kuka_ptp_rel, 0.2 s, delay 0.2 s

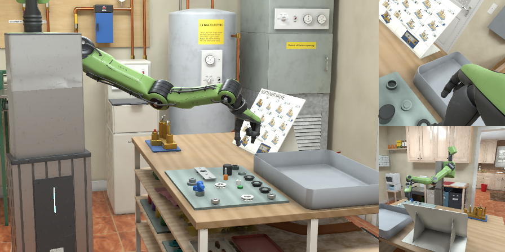R joints 140 131 52 -91 -66, -289 -676 973, 8 1 -100, 17 -99 0, 34, tips 15 13 124, 15 81 125, 7 44 74, -10 40 66. Torso joints 743. Base. Camera -1978 405 1401, 88 -44 -18, -45 -89 0

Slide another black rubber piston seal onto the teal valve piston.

PTP_REL {A1 -0.22, A2 -0.02, A3 -0.23, A4 -0.23, A5 -0.17}
GRIP(33.8)
SET_base({forward 0.0, left 0.0, turn_left -0.10})
